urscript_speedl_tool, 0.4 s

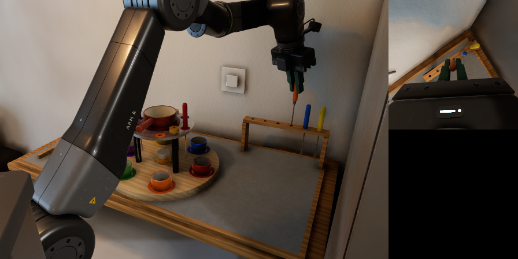R 289 264 846, 29 94 18, 54 0 -84, 13. Base. Camera 511, 0 42 91, 100 1 0

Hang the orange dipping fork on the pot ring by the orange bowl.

speedl(in_tool([-0.034, -0.029, -0.204, 0.00, 0.00, 0.00]), a=5)
rq_move(236)
set_base([0.000, 0.000, 0.000])
